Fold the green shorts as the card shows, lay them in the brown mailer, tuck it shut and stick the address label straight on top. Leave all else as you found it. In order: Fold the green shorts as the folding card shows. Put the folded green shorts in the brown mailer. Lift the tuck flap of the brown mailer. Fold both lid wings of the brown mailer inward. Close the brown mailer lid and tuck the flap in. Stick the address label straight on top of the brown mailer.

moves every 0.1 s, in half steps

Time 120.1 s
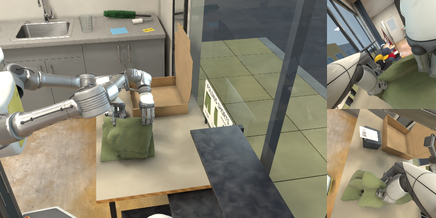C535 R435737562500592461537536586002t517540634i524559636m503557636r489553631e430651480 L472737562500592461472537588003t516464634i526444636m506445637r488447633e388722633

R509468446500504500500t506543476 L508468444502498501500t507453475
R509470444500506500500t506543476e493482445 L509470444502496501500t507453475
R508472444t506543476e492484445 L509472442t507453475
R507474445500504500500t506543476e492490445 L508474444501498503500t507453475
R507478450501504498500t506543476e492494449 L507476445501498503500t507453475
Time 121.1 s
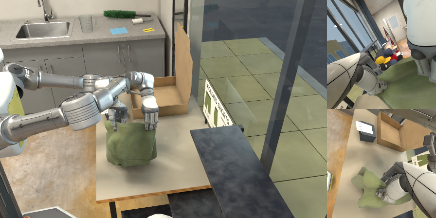C535 R440728541499593463542534584002t517540634i524559636m503557636r489553631e426645456 L476728540499593463468535588003t516464634i526444636m506445637r488447633e397715620

Rt506543476 L497496501t507453475
Rt506543476 Lt507453475
Rt506543476 Lt507453475
R496498498t506543476 Lt507453475
Rt506543476 Lt507453475
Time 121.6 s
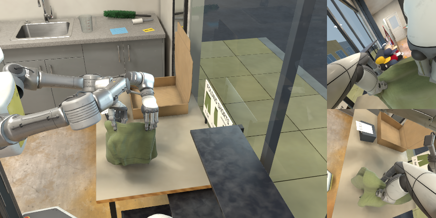C535 R439728541498593463542534584002t517540634i524559636m503557636r489553631e426645456 L476728540499593463468535588003t516464634i526444636m506445637r488447633e397715620

Rt506543476 L497498501t507453475 B501500501
Rt506543476 Lt507453475 B506501503
Rt506543476 Lt507453475 B514503506
Rt506543476 Lt507453475 B522505510
Rt506543476 Lt507453475 B529506514
